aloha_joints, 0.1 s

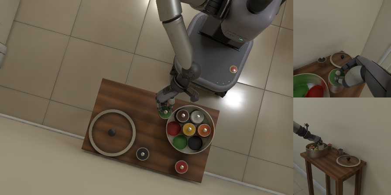R joints 157 34 31 125 71 57 -23, 522 -138 144, 54 32 -78, 51 -86 0, 2, tips 12 28 104, 13 50 105, 5 37 56, -8 34 50. Torso joints 597. Base. Camera 631 -168 1388, -10 -4 -99, -41 91 0
[2.744, 0.597, 0.539, 2.185, 1.246, 1.002, -0.405, 0.03, 0.012, 0.028, 0.104, 0.013, 0.050, 0.105, 0.005, 0.037, 0.056, -0.008, 0.034, 0.050, 0.597, 0.000, 0.000, 0.000]

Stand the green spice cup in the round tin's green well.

[2.627, 0.427, 0.664, 1.975, 1.366, 0.985, -0.462, 0.00, 0.013, 0.037, 0.102, 0.014, 0.041, 0.102, 0.005, 0.037, 0.055, -0.008, 0.035, 0.048, 0.597, 0.000, 0.000, 0.000]
